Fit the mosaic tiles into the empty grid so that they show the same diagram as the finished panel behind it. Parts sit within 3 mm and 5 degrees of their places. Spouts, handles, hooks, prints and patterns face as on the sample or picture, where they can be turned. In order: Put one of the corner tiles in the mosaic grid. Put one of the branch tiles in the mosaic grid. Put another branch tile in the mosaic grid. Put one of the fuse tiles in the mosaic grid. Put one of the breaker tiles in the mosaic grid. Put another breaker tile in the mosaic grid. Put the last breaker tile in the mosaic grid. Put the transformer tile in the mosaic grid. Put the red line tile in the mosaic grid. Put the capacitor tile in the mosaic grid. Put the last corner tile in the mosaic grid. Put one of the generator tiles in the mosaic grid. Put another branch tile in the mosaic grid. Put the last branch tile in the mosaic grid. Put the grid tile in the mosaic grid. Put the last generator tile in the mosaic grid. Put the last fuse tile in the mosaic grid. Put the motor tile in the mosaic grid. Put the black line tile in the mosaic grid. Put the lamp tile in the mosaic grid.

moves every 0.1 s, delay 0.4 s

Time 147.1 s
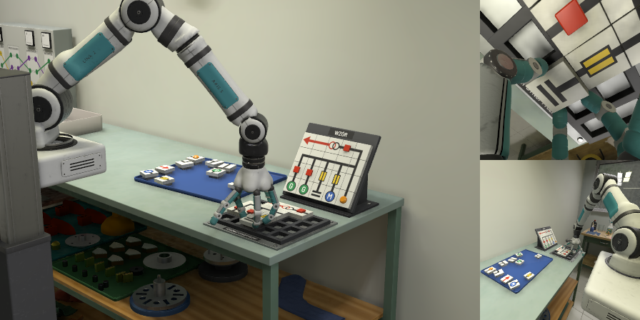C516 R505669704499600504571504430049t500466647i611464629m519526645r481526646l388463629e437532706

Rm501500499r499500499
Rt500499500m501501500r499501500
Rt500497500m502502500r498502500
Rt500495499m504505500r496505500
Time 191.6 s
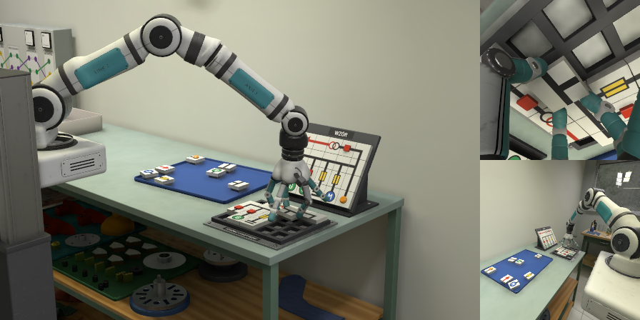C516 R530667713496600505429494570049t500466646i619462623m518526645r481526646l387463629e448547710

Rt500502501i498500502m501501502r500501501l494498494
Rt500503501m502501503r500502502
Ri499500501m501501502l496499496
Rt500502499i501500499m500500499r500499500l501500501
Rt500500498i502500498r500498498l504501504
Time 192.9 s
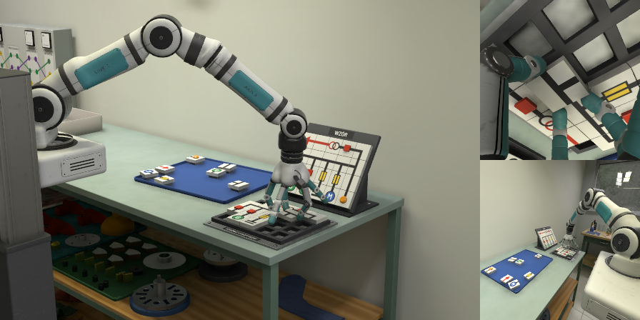C516 R530669714497600505428494570052t500464646i619462623m519527645r480527646l387463629e448548710

Rr499501501
Rm501501501r501499500
hold
Rr501498500
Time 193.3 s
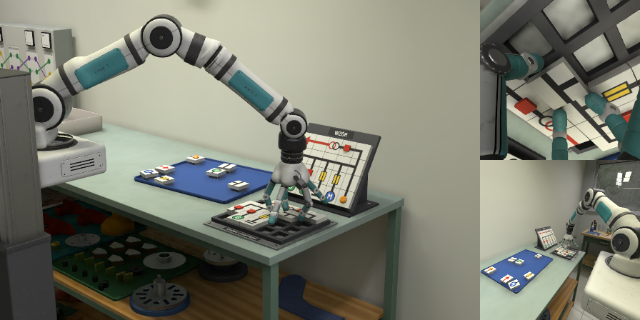C516 R530669714497600505428494570061t500460646i619462623m522531645r477531646l387463629e448548710

R499498500t500501500i494502506m501501501r500500501
R499489500t500505500m499498501r502498501
R499481499499500500500t500508500m496494501r504495500l500500499
R498484500497501498500t500510500m494491500r506492500
R498494501495501497500t500511500m493490500r507491500
R499499502t500510500m493490500r507491500
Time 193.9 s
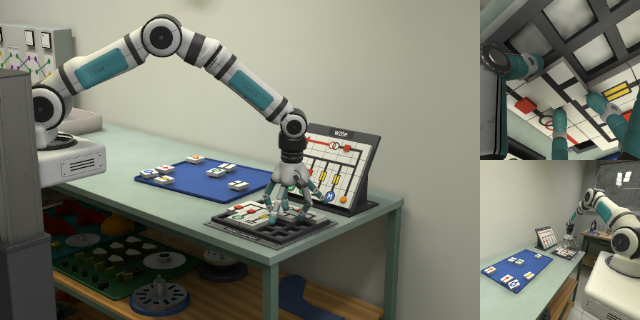C516 R530668714497600505428494569062t500461646i616463626m523532646r477531647l388463630e448548710

R499501501499500499500t500504499i499500501m497497499r503497499l497499497
R499501500t500513493i497501503m492489494r508489494l498499499
Rt500501500i500499500m498498500r501498500l496499496
R499501500t500505498i499500501m497495498r503495498l497499497
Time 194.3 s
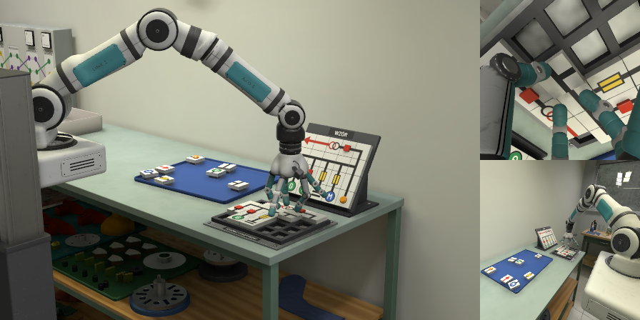C516 R530663714499600500429499570039t500473647i613464629m517523647r484523647l391465633e446544711

R499501500t500512494i495502504m493490494r507490494l503501502
R499502500t500496502i501500499m502502501r499502501l498499499
R498503500t500501500i499500501m498498499r502498499l501500501
R498505500t500490506i503499497m505507505r495507505l497499497
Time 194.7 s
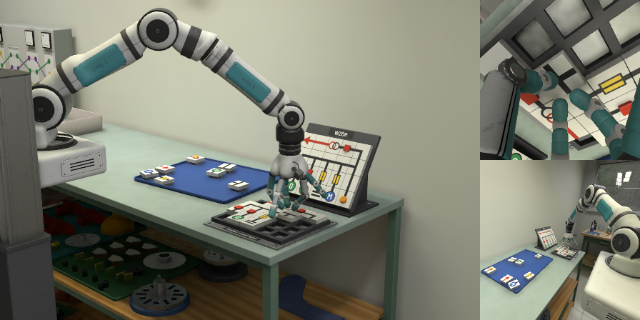C516 R530664714500600500429500570022t500481644i612463630m511516645r489516645l389464631e446544711

R499508500t500495503
R499512500
R499516500
R498514500t500496502m502503502r497503502
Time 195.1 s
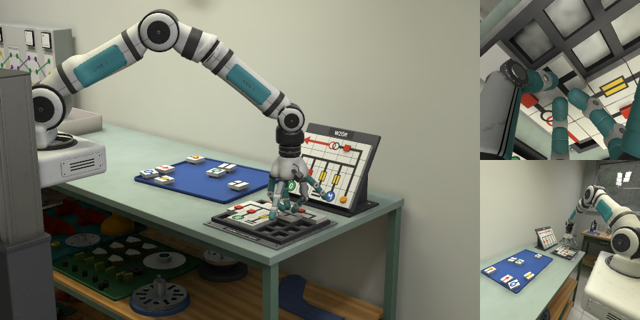C516 R530666714500600500429500570016t500484643i611464631m509513643r491513643l389464631e446544711

Rt500495502i501500500m502503502
Rm502504503r496504503
Rt500494503m503504503r495504503
R498510500t500491503m504507503r493507503
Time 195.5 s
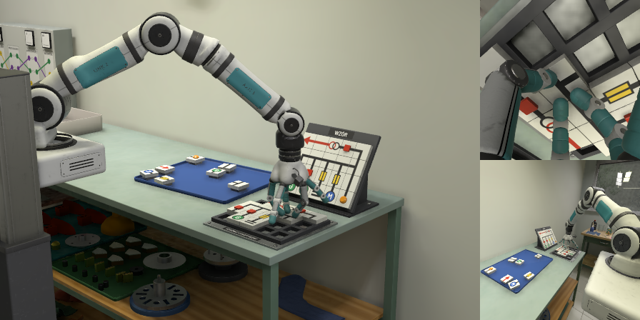C516 R530668714500600500429500570022t500481645i612464629m512516645r490516645l388463629e447546712

R498503500t500486503m507511503r490511503
R497493501t500481503m510515503r487515503
R493477507t500479502m512518502r486518502
R487464516t500489500m508511500r492512500
R477469529t500498499m503503499r498504499
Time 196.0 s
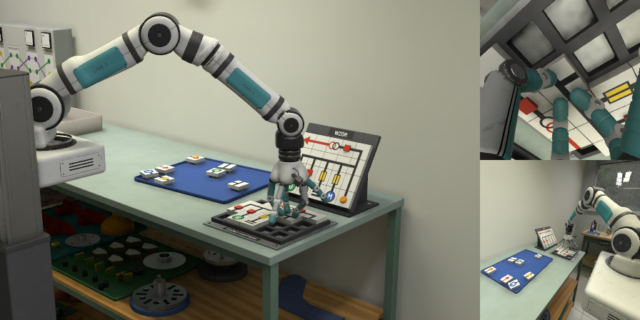C516 R530668714500600500429500570022t500481645i613463629m512515645r489515645l388463629e448546712

R470482540t500503499m500499499r502499499
R469492545r503497499
R470496547
R472498548m499499500
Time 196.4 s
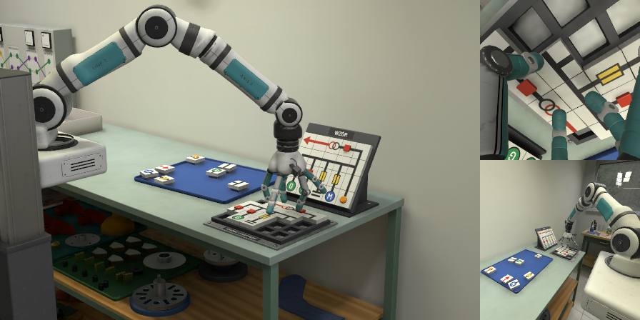C516 R528660717500600500429500570066t500459648i613463629m523533648r475533648l388463629e443540713

R474499548500499500500
R475500549
R477499550
R479499551
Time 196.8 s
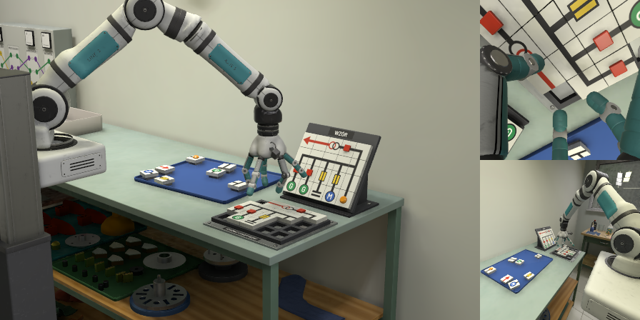C516 R515656736500600500429500570062t500461647i613463629m523532647r477532646l388463629e435531721

R482499552
R484501552
R486504552
R489512548
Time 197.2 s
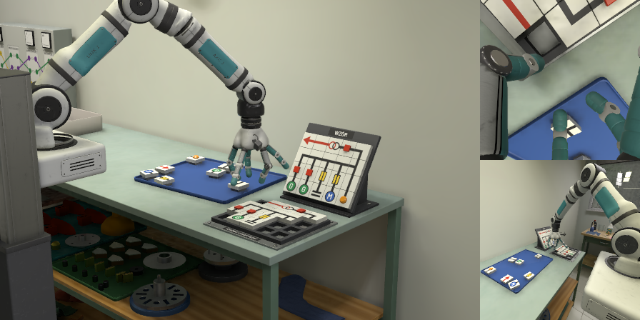C516 R504655758500600499428501570061t500461647i613463629m523531647r478531646l388463629e430528731

R491520541
R495522524
R498518508
R500509499
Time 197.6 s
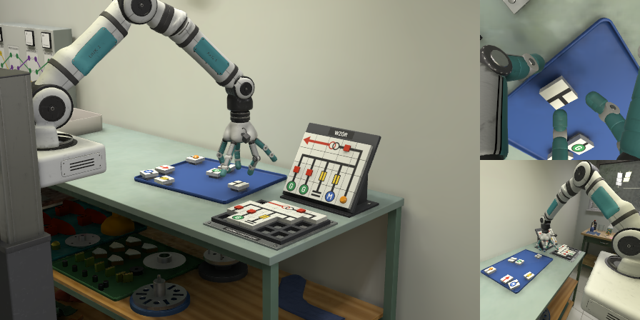C516 R497656781500600499428501570061t500461647i613463629m523531647r478531646l388463629e427530742

hold
hold
hold
hold
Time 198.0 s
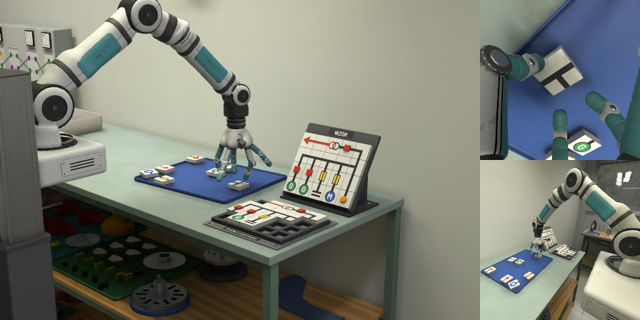C516 R495665793500600499428501570061t500461647i613464629m523531647r478531646l388463629e429537749

hold
R500500499
R500500498
hold
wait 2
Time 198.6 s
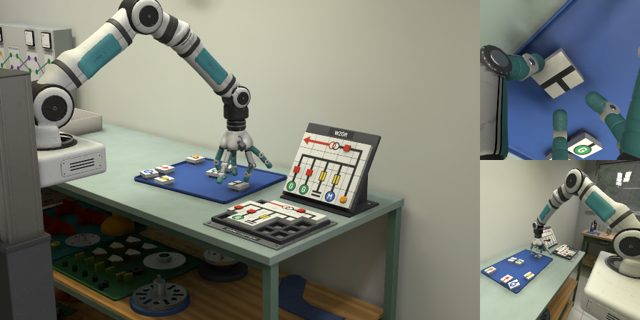C516 R495666792500600500428500570061t500461647i613464629m523531647r478531646l388463629e430537749

R500504500
R501509501501499500500
R501512501
R500511499
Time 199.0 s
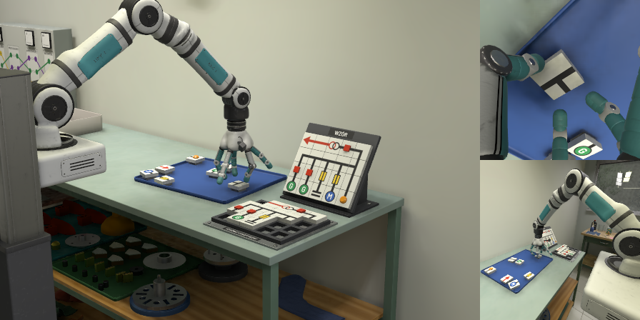C516 R495666792500600500428500570061t500461647i613464629m523531647r478531646l388463629e430538749

R499507499
R499503499
hold
hold
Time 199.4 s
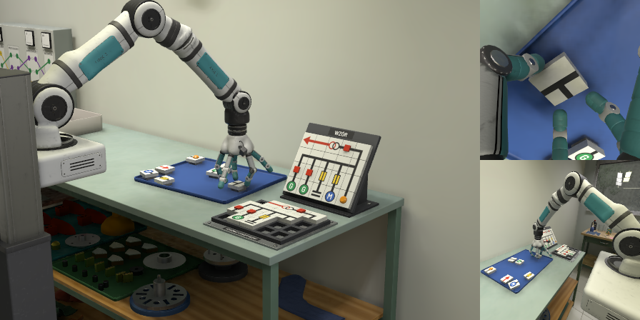C516 R495670793500600500428500569061t500461647i613464629m523531647r478531646l388463629e431540750

hold
Rt500506500i504499496m497495500r503495500l501500500
hold
Ri503499496m497496500
Rt500502500r502498500
Rt500504499i502499498m498497499r502497500
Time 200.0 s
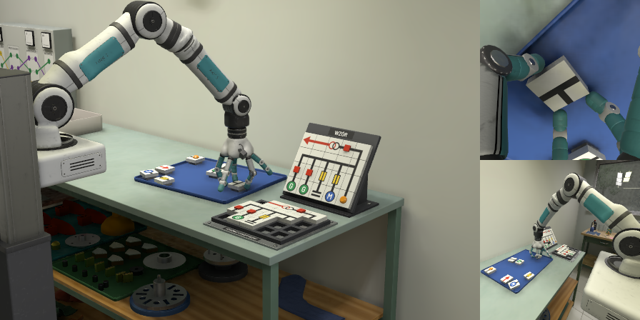C516 R495672793500600500428500569061t500461647i613464629m523531647r478531646l388463629e432541750

Rt500505499i504498495m497496499r503496500
Rt500506498i504498495m497495498r504495499
Rt500507498i503499497m496494498
Ri503499496r503494498
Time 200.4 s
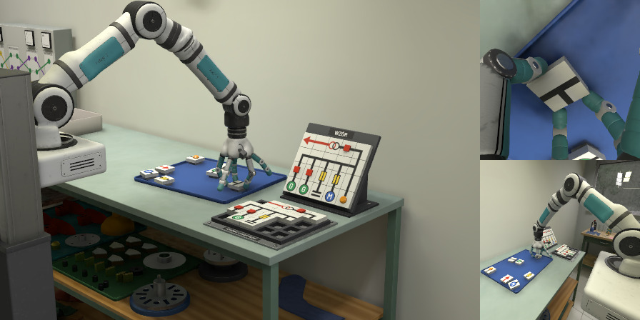C516 R495672793500600500428500569052t500466647i615463627m520528647r480528647l390464630e432541750

Rt500508497i503499497m497494498r502494497
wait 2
R500492499
R500483498
R501469493
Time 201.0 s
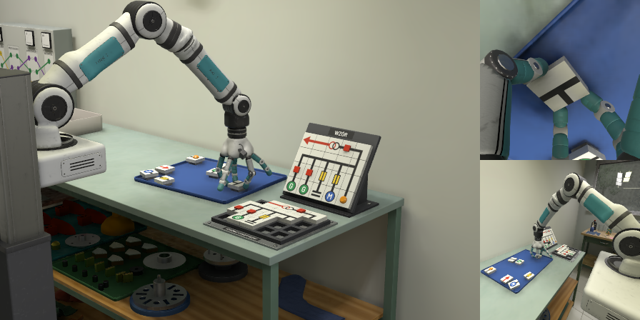C516 R495672793500600500428500569049t500467647i616462626m519527647r481526647l390464630e432541750

R502461486
R506463473
R510473460500500501500
R514485453
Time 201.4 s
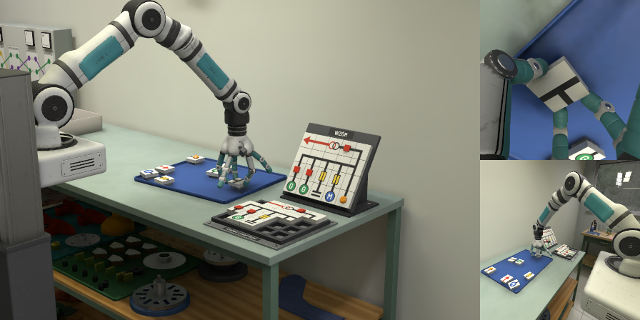C516 R495669793500600500428500569049t500467647i618462624m519527647r481527646l390464630e431539749

R516493451500500501500
R517497450501500501500
R518499450
R519500451500501501500
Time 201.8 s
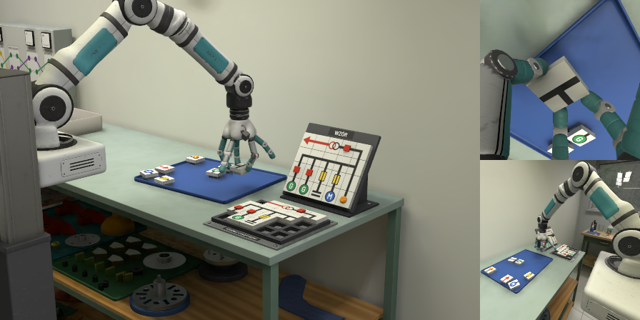C516 R498654782500600501428499569049t500467647i618462624m519527647r481527646l390464630e427530741

R520499452500501501500
R522499453501500501500
R523499453
R524499454
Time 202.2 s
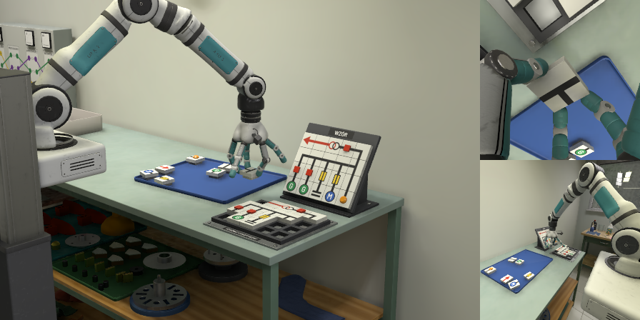C516 R506653760498600502428497569049t500467647i618462624m519527647r481527646l390464630e430529731

R525499455500501500500
R526500455501501501500
R528501456
R529504457
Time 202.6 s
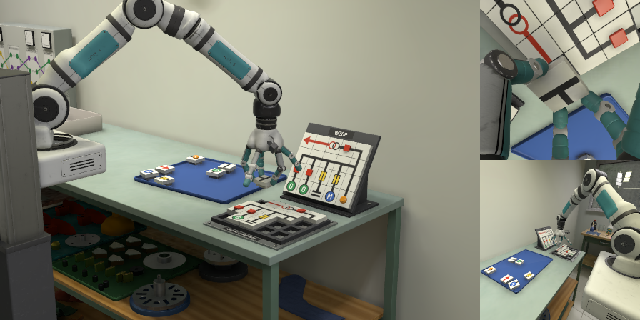C516 R515653740496600503428495569049t500467647i618462624m519527647r481527646l390464630e435532722

R528509460500500500500
R523520467
R517529476
R509527487
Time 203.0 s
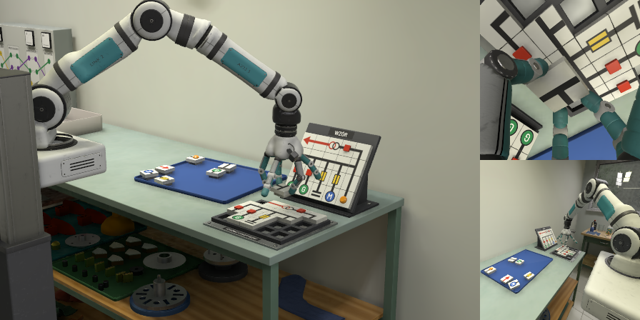C516 R527653720495600505429493570049t500467647i618462624m519527647r481527646l390464630e442539713

R502518496
R498508500
R498502501
hold
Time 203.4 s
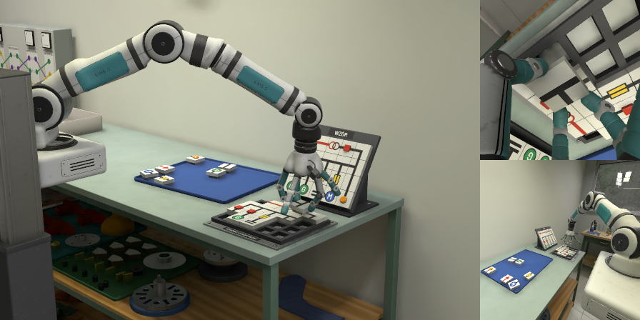C516 R538662706494600505429493570049t500467647i618462624m519527647r481526646l390464630e451553706

hold
hold
hold
R498498501
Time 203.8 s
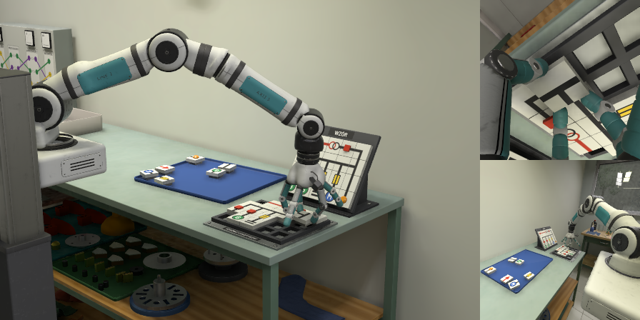C516 R539667705495600505429493570049t500467647i618462624m519527647r481526646l390464630e452556706

R497498501
hold
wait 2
R499499500
R500501500499500501500
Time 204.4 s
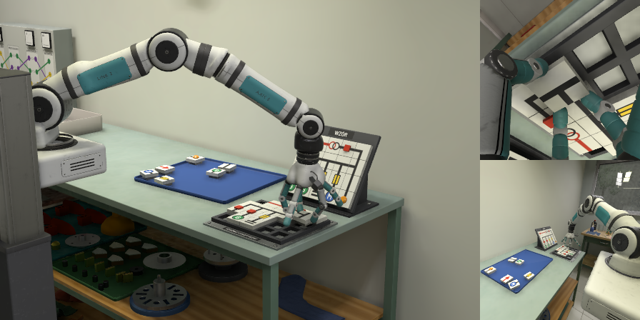C516 R539667705495600505429493570049t500467647i618462624m519527647r481526646l390464630e452556706

R500503500
R499504500
R499501500
Rt500501500i499500501m501500500r499500501
Rt500501499
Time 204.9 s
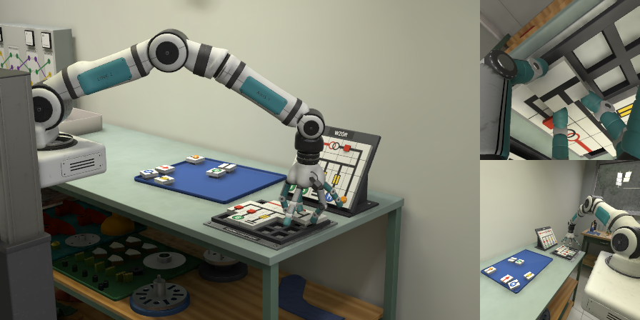C516 R539668705494600504429493570049t500467647i618462624m519527647r481526646l390464630e452556706

Rt500502499m501499500r498500501
Rl499500499
Rt500501500m500499500r499500500l499500500
Rt500500501m499500500r500501500l499500500
Rt500499500i501500499m500501500l501500500
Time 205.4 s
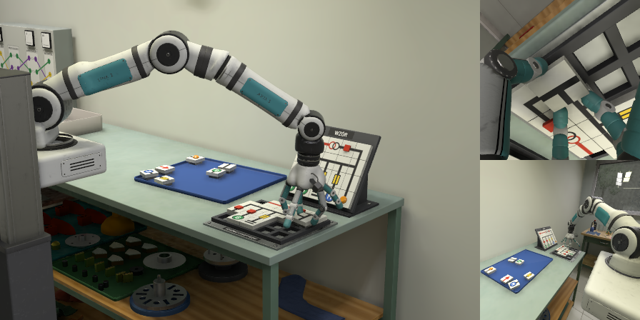C516 R539668705494600504429493570051t500466647i617462625m519527647r481527647l390464630e453557706

Rr499501500
Rt500499499m501502500r499502500
Rt500497500m503504500r497504500
Rt500494500i499500501m505507500r494507501l497499499
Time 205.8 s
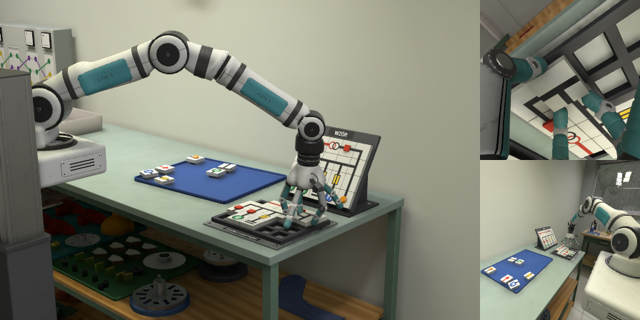C516 R539668705494600504429493570052t500465648i616462625m520527647r481527646l389464630e453558706

Rt500496500i497501503m505507500r494507501l496499498
Rm504506500r494507501
Ri497501503m501501500r494506501l499500499
Rm499498500
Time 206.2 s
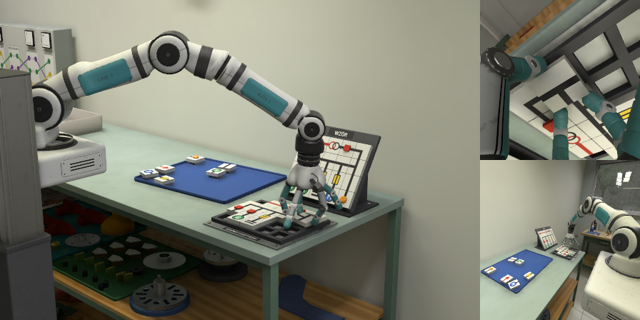C516 R539668705494600504429493570054t500463647i617462625m520528647r481528646l392464632e453558706

hold
hold
R499489500t500503500m499499500r499501501
R499480500499500499500t500507499m497496500r502497500
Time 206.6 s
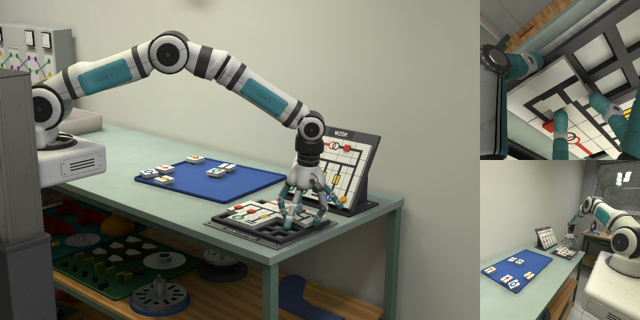C516 R539668705494600504429493570067t500459647i614463628m525535647r476533646l388463630e453558706

R498483500497500496500t500509500m496494500r506493500
R496494501497500495500t500510500m494492500r507490500
R497499501498500496500t500511500m494491500r507490500
R499500500t500506500m493490500r507490500
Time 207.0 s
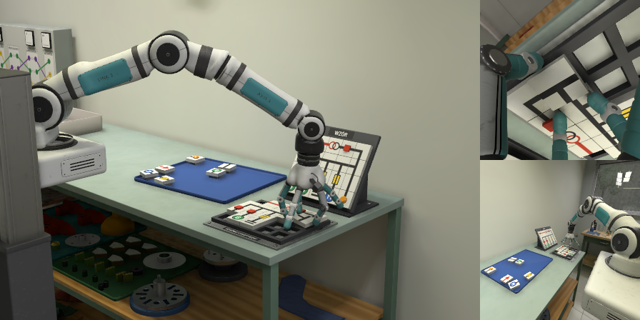C516 R539667705494600504429493570067t500460647i613463629m524533647r474536647l388463629e453557706

R499501500t500506500m497495500r507491500
R499501500m497496500r504495500
R498501500t500503499m498497499r502498499
R498501500t500510495i496502504m494492496r505493496l501501502
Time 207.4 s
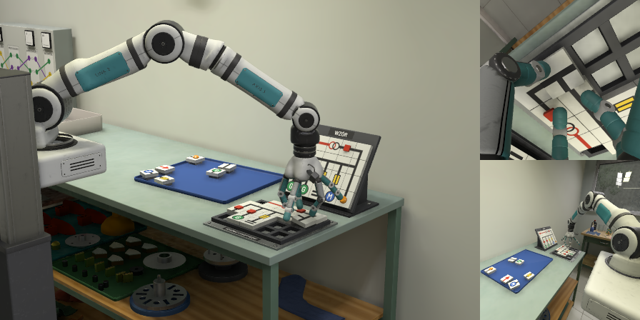C516 R539663705500600500429500570045t500472647i613463629m518525647r480527647l388463629e450551707

R499502500t500501500i500501500m499499500r501499500l499500500
R499503500t500498501i501500499
R499505500i502499498
R499508500
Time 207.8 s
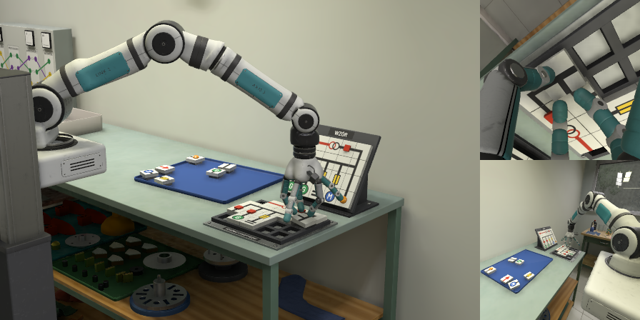C516 R539664705500600500429500570030t500478647i613463629m514519647r486519647l388463629e450551708

R499513500
R498516500m501501500
R498513500t500498501
Rm501502501r498501501
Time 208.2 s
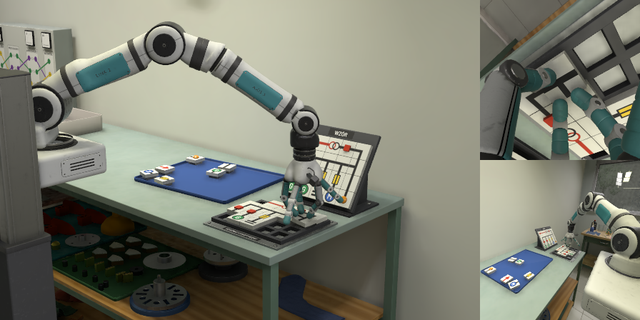C516 R539666705500600500429500570026t500479646i613464629m512517646r488518646l387463629e451552707

Rt500497502m501503502
Rr498501502
Rm502503502
R497504500t500493502m504505502r496504502
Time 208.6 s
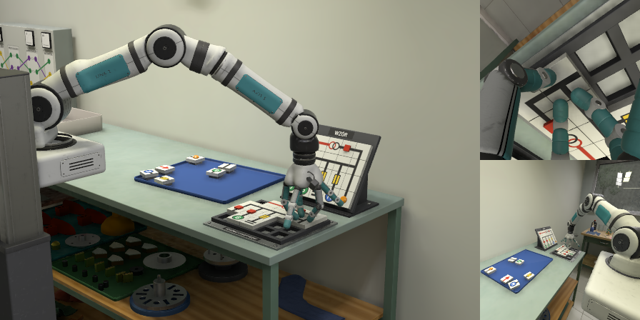C516 R539668705501600500429500570025t500480645i613463629m512516645r488517646l387463629e451554707

R497494501t500487501m507511501r492509501
R492477506t500483501m510514501r490513501
R486463515t500488500r492511500
R476467528
R469482539
R466492543t500499500
